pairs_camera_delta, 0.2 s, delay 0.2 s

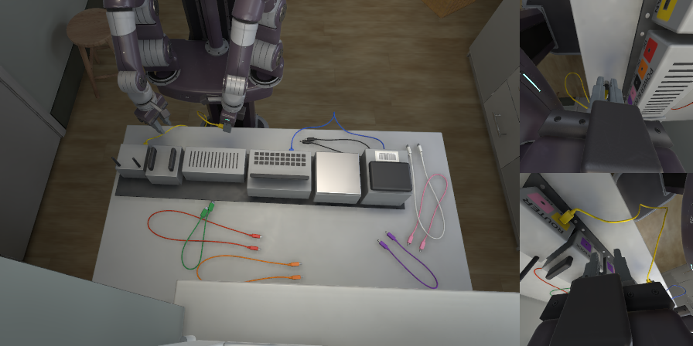R -327 -159 1192, 15 46 88, 48 -81 34, 28. L -111 -161 1227, -18 45 87, -21 85 -48, 11. Base. Camera 1139, -2 -41 -91

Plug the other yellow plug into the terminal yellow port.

R: position x=+14 y=+8 z=-17 rotation rx=-5.0 ry=-3.2 rz=-16.6 | L: position x=-11 y=+13 z=-30 rotation rx=-5.5 ry=+1.4 rz=+16.3 grip=-11 | base forward=+0 left=+0 turn_left=+0.0
